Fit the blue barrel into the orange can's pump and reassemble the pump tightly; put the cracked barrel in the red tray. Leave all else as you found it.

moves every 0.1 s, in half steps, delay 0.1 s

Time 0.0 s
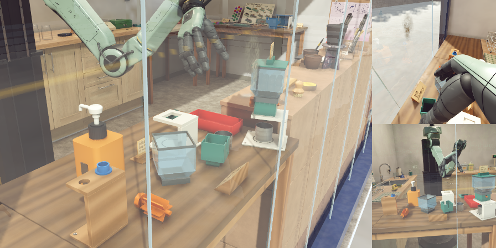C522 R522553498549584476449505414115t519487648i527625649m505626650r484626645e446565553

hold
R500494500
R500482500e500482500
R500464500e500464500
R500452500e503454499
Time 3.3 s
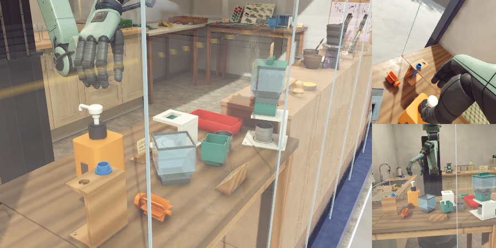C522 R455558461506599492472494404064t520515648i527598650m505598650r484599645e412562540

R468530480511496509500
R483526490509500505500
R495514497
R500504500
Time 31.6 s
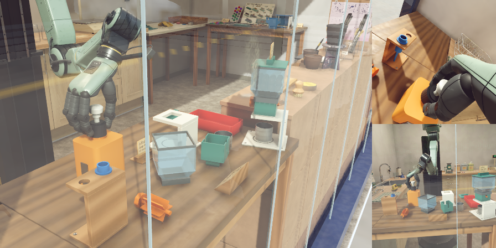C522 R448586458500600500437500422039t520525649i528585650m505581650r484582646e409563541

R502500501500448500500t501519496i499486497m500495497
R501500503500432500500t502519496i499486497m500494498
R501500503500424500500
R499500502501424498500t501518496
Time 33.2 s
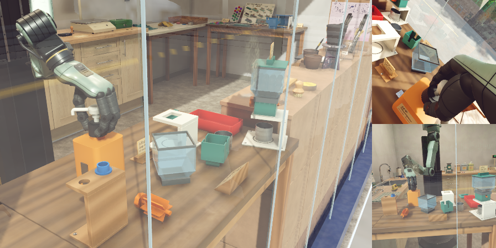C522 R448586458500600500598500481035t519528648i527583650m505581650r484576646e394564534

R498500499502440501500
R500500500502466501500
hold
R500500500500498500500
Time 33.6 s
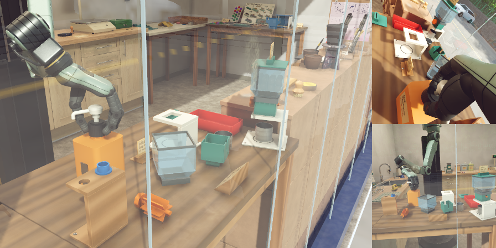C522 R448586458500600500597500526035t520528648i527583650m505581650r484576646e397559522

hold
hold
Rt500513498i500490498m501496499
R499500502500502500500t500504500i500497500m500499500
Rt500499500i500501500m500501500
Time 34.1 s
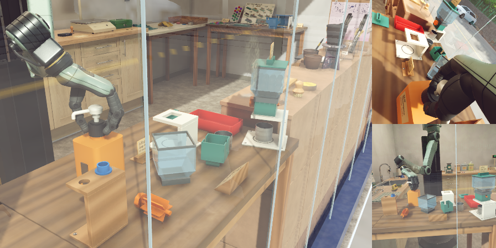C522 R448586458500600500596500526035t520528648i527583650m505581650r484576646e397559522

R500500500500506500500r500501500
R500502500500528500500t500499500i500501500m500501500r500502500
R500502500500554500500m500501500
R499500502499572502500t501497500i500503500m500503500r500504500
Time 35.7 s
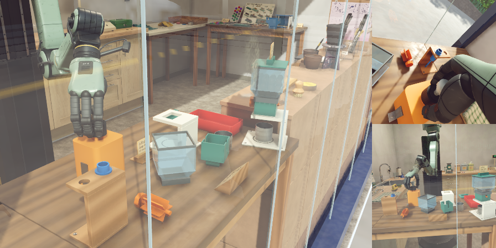C522 R448586458500600501504500400051t520521649i527591650m506592650r484592646e396568549

R503500499500578500500
R501500498501574503500
R501500498501562503500
R502500501502534501500
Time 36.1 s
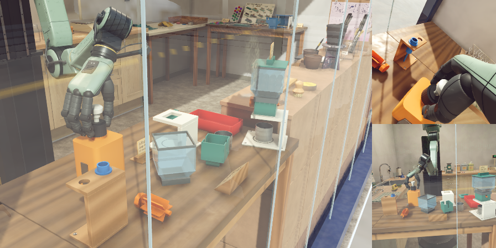C522 R448586458501600500448500414051t520521649i527591650m506592650r484592646e406565543

R500498500502510501500
hold
hold
Rt500502500i500497500m500498500r500497500
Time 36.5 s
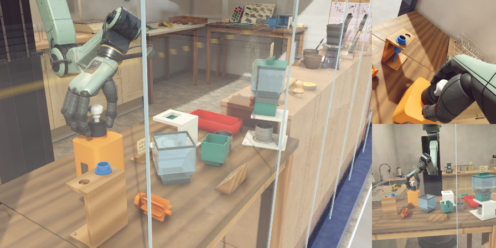C522 R448586458500600500436500423051t520521649i527591650m506592650r484592646e409563540

Rt500505500i500495500m500495500r500495500
R502500501500498500500i500495500r500495500
Rt500504500i500495500m500495500r500494500
Rt500504500i500494500m500495500r500494500
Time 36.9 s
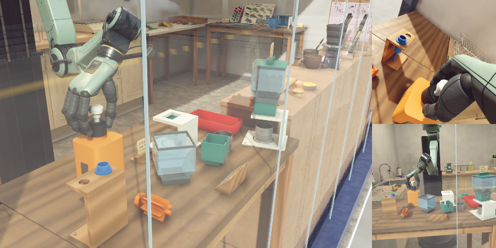C522 R448586458500600500436500423044t520525649i527587650m506588650r484588646e409563540

R500500500500498500500i500494500m500495500r500494500
Rt499504500i500500499m500495500r500494500
R500502500500494500500t500503499i500497499m500499499
R500502500500472500500t500511498i500493498m500498499
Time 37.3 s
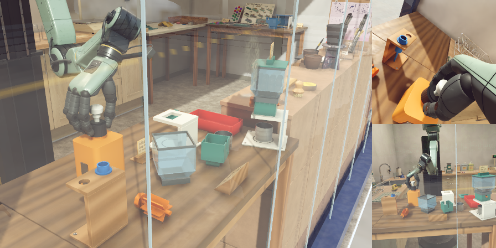C522 R448586458500600500437500422038t520526649i527584650m506583650r484580646e409563540

R499500502500448500500t501514497i500490499
R499500502500432500500t501514497i500491498m500497499
R499500502500424500500t501515497i499490498m500496499
R499500502501422498500t501518496i499488497m500495498
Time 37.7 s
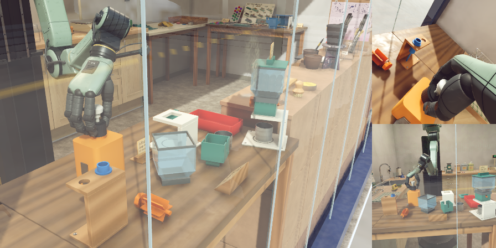C522 R448586458500600500467500406036t520528648i528583650m505583650r484578646e402566545

R500500500501426498500
R500500500498428499500
R499500502498428499500
R499500502501430498500
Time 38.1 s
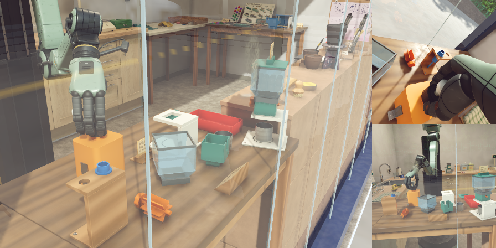C522 R448586458499600501516501401035t520529648i527583650m505583649r484578646e395568550

R500500500501430498500
R500500500501428498500
R500500500500426500500
R500500500500426500500
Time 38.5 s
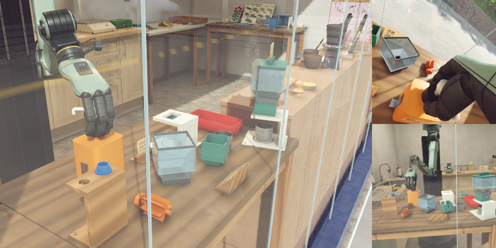C522 R448586458500600500570500429035t520529648i527583650m505583649r484578646e393567546

R500500500500422500500
R500500500500416500500
R500500500503414499500
R500500500503424499500
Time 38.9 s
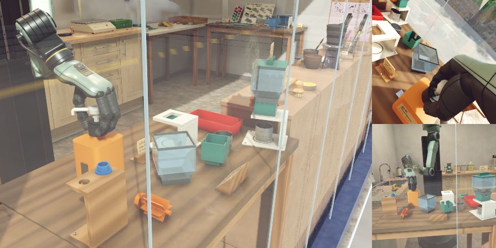C522 R448586458500600499598500481035t520529648i527583650m505583649r484578646e394564534

R500500500500438500500
R500500500500466500500
R502500501502490501500
hold
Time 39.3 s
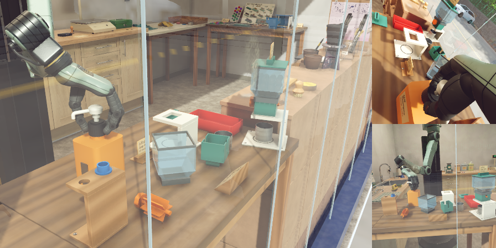C522 R448586458501600500597499525035t520529648i527583650m505583649r484578646e397559522

hold
Rt500512497i500492498m500497499
Rt500504500i500498500m500499500
Rt500499500i500501500m500501500
R500500500500506500500r500501500
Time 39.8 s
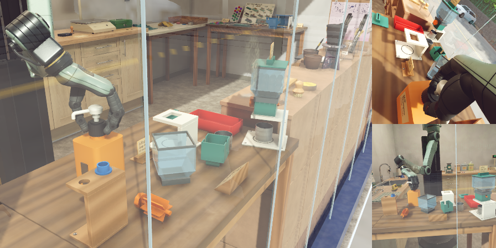C522 R448586458500600501597500526037t520527649i527584650m505583649r484578646e397559522

R500500500500528500500i500501500m500501500r500502500
R500500500500554500500t500499500i500501500m500501500
R501500503500572500500t500497500i500503500m500504500r500504500
R501500503499580502500t500494500i500507500m500507500r500508500
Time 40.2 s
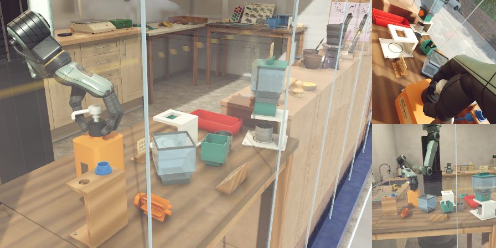C522 R448586458500600501600500498040t520526649i527586650m505584649r484580646e395561527

R502500501497582501500i500506500r500511500
R501500498498580499500t500497500i500503500
R500500500498578499500
R500500500499574502500
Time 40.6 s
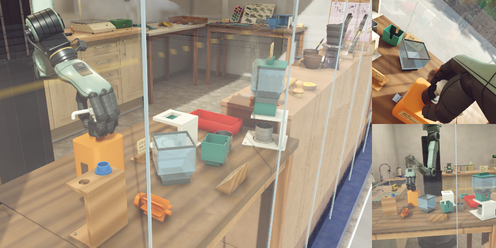C522 R448586458500600501580500441051t519521649i528592650m505591649r484591646e393566541

R500500500499572502500
R503500499499572502500
R503500499497572501500
R500500500499570502500
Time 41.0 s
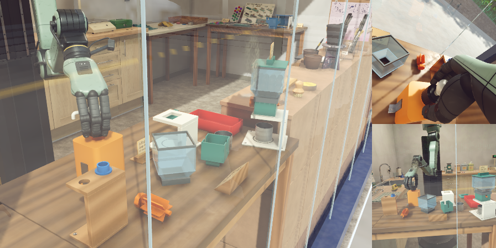C522 R448586458500600501537501407051t519521649i528591650m505591649r484591646e393568549

R500500500500570500500
R501500498500574500500
R501500498501578503500
R501500498501578503500
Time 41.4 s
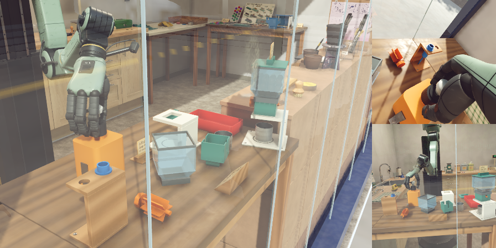C522 R448586458501600500489500401051t519521649i528591650m505591649r484591646e398567548

R503500499501574503500
R502500501501562503500
R500500500502534501500
hold
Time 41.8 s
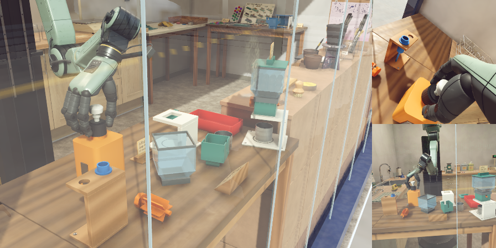C522 R448586458500600500437500422051t519521649i528591650m505591649r484592646e408564541

hold
R499498502500500500500
hold
hold
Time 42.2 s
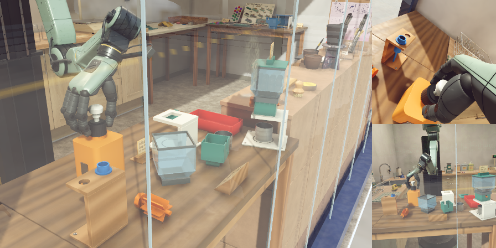C522 R448585458500600500436500423051t519521649i528591650m505591649r484592646e409563540

Rt500504500i500497500m500499501r500497500
Rt500507500i500494500m500496501r500494500
R500500500500498500500m500495500
Rt500505500i500494500m500494500r500494500
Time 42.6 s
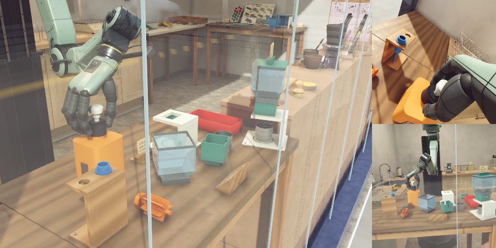C522 R448585458500600500436500423044t520525649i527587650m505589650r484587646e409563540

Rt500499500i500494500m500494500r500494500
Ri500499500m500495500r500494500
R500500500500498500500m500494500r500494500
R500500500500494500500t500506499i500496499m500499499
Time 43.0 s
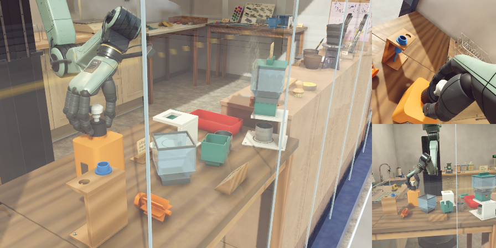C522 R448585458500600500436500423039t519525649i528584651m505583650r484581646e409563540

R502500501500472500500t501513498i499491498m501497498
R502500501500446500500
R499500502500430500500t501512498i500491498m501496499
R499500502500422500500t501514497i500490498m500495499
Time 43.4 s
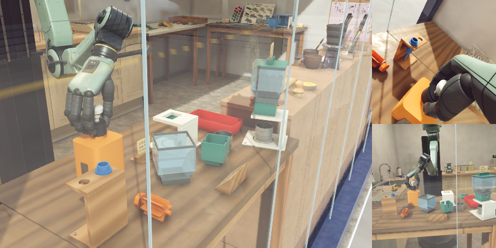C522 R448586458500600500454500411037t520527649i527583650m505583650r484577646e405565543

R499500502500422500500t501516496i500489497
R499500502499424497500t501518496i499488497m500494498
R499500502499426497500
R499500502500428500500
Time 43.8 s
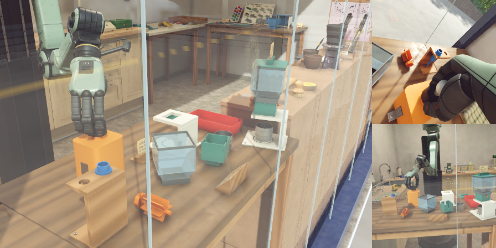C522 R448586458500600500519500402036t520528648i527583650m505582650r484577646e396568549

R499500502500428500500
R500500500501428498500
R499500502501428498500
R499500502501426498500
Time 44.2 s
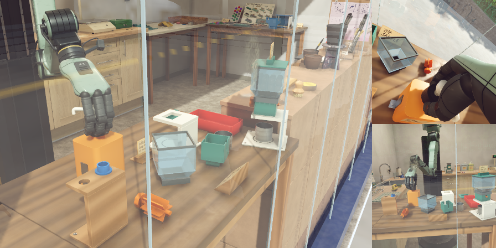C522 R448585458500600500567500426036t520528648i527583650m505582650r484577646e393568547

R500500500500424500500
R500500500500422500500
R500500500502416501500
R500500500502416501500
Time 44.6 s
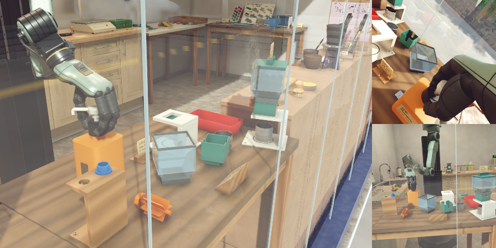C522 R448585458500600500597500476036t520528648i527583650m505582650r484577646e393565537

R500500500501426498500
R500500500501444498500
R500500500502470501500
hold
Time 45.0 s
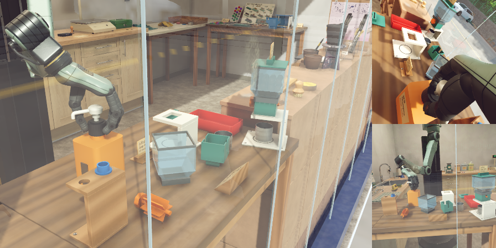C522 R448585458501600500597499523036t520528648i527583650m505582650r484577646e396559523

R500500500500500500500t500518496
hold
Rt500511498i500493499m500497499
Rt500502500i500499500m500499500
R500500500500502500500t500499500i500501500m500501500r500501500
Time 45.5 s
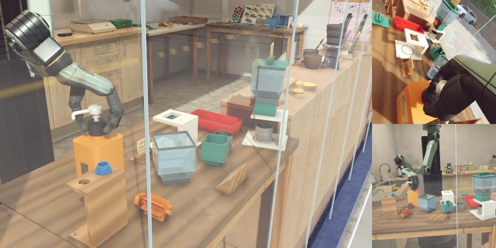C522 R448585458500600500596500526036t520528648i527584650m505583650r484577646e397559522

hold
R500500500500512500500t500499500i500501500m500501500r500502500
R502500501500536500500m500501500r500502500
R502500501500560500500t500496500i500504500m500504500r500505500
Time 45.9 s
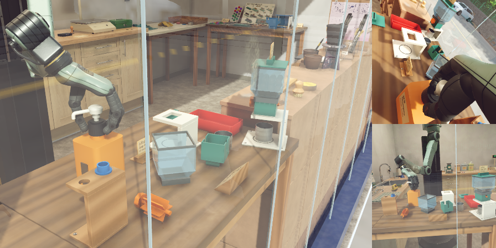C522 R448585458500600500598500519040t520526649i527585650m505584650r484579646e396559523

R501500503500576500500t500493500i500506500m500507500r500509500
R501500503499584502500t500495500r500511500
R499500502499584502500t500498500r500509500
R500500500498580499500t500501500
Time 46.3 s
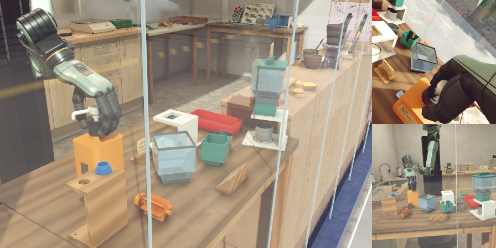C522 R448585458499600501592501462052t520520649i527591650m505591650r484589646e394565536

R501500498498576499500
R501500498497574501500
R503500499499572502500
R502500501499572502500
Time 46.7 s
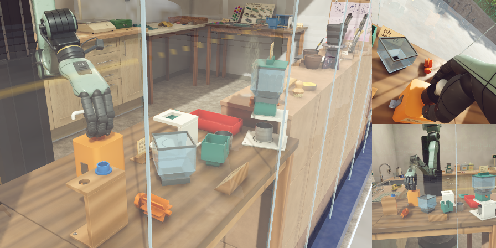C522 R448585458500600501556501417051t520521649i527591650m505591650r484592646e393568547

R500500500499572502500
R500500500499572502500
R501500498499574502500
R501500498500578500500
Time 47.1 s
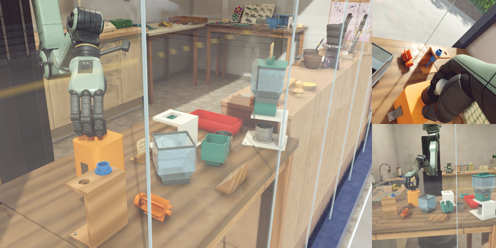C522 R448585458500600501505500400051t520521649i527591650m505591650r484592646e396568549

R503500499500580500500
R503500499501576503500
R500500500501570503500
R500500500501548503500
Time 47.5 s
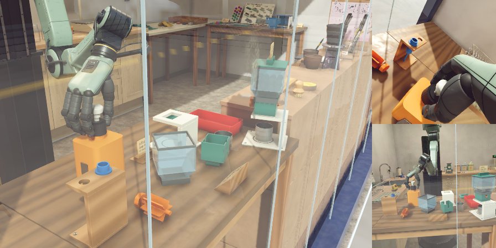C522 R448585458501600500449500414051t520521649i527591650m505591650r484592646e405565544

R500498500502520501500
R500498500502504501500
hold
Rt500501500i500499500m501499500r500499500
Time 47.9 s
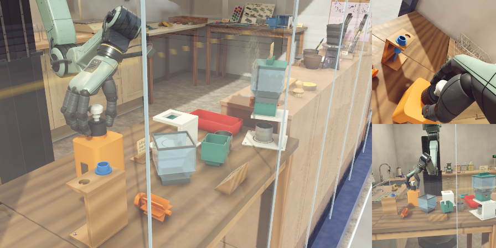C522 R448585458500600500436500423051t520521649i527591650m505591650r484592646e409563540

Rt500504500i500495500m501496500r500496500
Rt500505500i500494500m500495500r500494500
Rt500505500i500494500m500495500r500494500
Rt500504500i500494500m500495500r500494500
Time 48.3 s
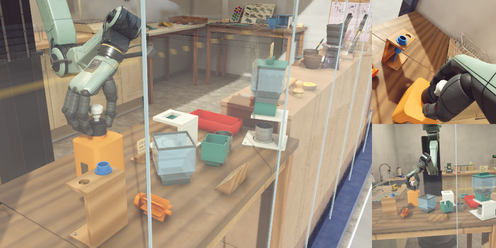C522 R448585458500600500436500423044t520524649i527587650m505588650r484589646e409563540

R499500502500498500500t499500500i500494500m500495500r500494500
Rt499499500i500499500m500495500r500494500
Rm500494500r500494500
R502502501500498500500t500506499i500494498m500499499r500495500
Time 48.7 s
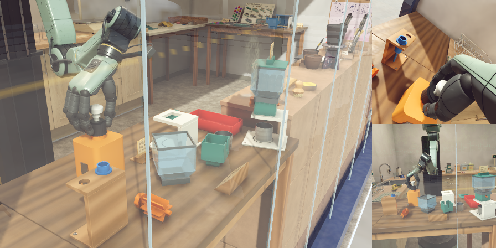C522 R448585457500600500437500423039t519525649i527584651m505582650r484580646e409563540

R502500501500482500500t501514498i500490498m500497499
R502500501500456500500t502520496i500487497m500496498
R501500503501436498500t501519496i499487497m500494498
R501500503501424498500t502520496i499486497m500493498r500499500
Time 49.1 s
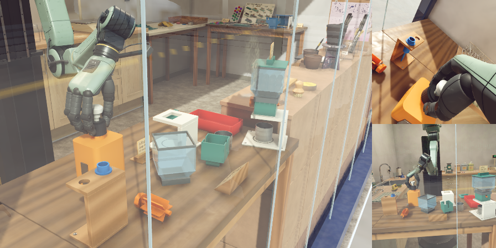C522 R448585458500600500456500410036t519528649i528583650m505582650r484576646e406564542

R500500500500420500500i499485497
R499500502498422499500
R501500503499424497500t501519495m501494498
R501500503501426498500
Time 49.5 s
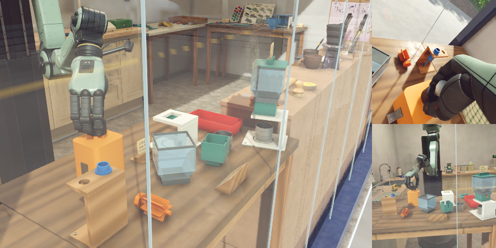C522 R448585458500600500513500401035t520528649i527583651m505581650r484576646e397567549

R499500502500428500500
R499500502500430500500
R499500502501430498500
R499500502501426498500
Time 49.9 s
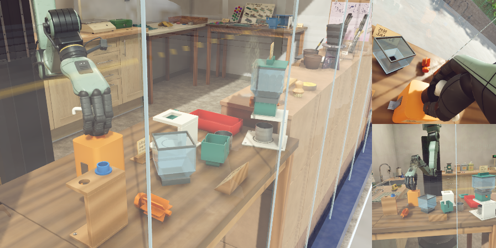C522 R448585458499600500563500422035t519528649i527583651m505581650r484575646e393568548

R499500502501424498500
R500500500502424501500
R500500500502418501500
R497500501502414501500
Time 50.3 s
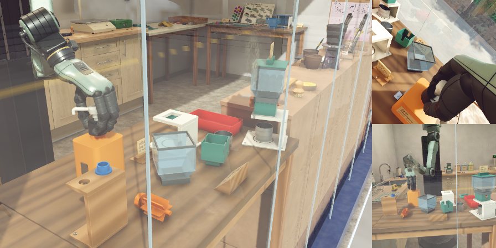C522 R448585458500600500595500470035t519528649i527583651m505581650r484575646e393565538

R497500501501422498500
R498500499501434498500
R500500500502460501500
hold
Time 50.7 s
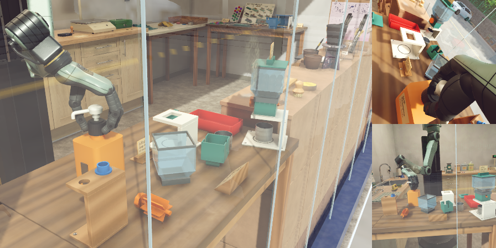C522 R448585458501600500597499524035t519528648i527583651m505581650r484575646e396560523

hold
Rt501516497i500488497m500495499
Rt500506499i500496499m500498499
Rt500499500i500501500m500501500
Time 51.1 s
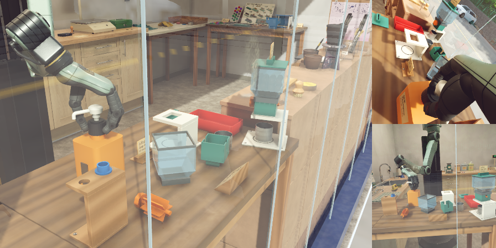C522 R448585458500600501597500526036t519527649i527583651m505581650r484575646e397559521

R500500500500506500500r500501500
R500500500500528500500i500501500m500501500r500502500
R499500502500554500500t500499500i500501500m500501500
R499500502498574499500t500498500i500503500m500503500r500503500
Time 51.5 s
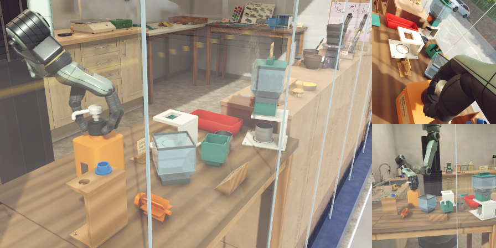C522 R448585458500600501599500511039t519525649i527585651m505583650r484577646e396560524

R502500501497584501500t500494500i500507500m500507500r500508500
R502498501499584502500t501494500i500507499m500508500r500512500
R500498500500580500500t501497500i500504499r500512500
R501500498498578499500m500502500
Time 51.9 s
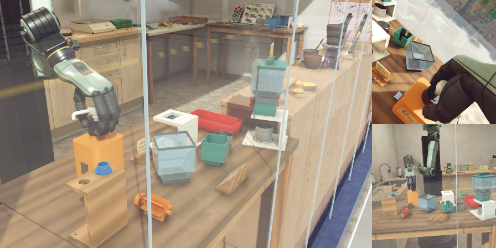C522 R448585458500600501588501452052t519520649i528591650m505590650r484587646e393565538

R501500498497574501500t500501500
R502500501499572502500
R502500501499572502500
R501500498497572501500
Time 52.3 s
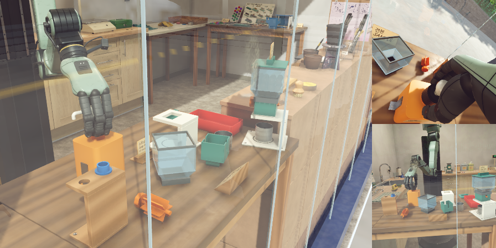C522 R448585458500600501548501412052t519521649i527592650m505591650r484592646e393568548

R501500498497572501500
R502500501500574500500
R502500501502576501500
R501500498501578503500i500499500
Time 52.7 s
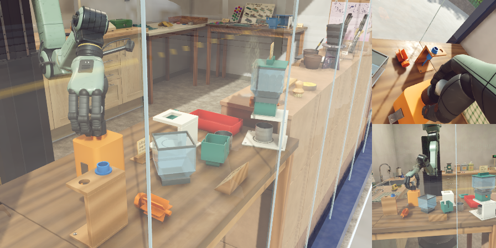C522 R448585458501600500494501400052t519521649i527592650m505591650r484592646e397567549

R501500498501578503500
R501500498501572503500
R501498498501556503500
R502498501502530501500
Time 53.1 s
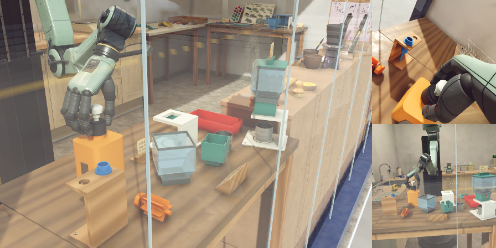C522 R448585458500600500442500418051t519521649i527591650m505591650r484592646e407564542

hold
R499500502500500500500
hold
hold
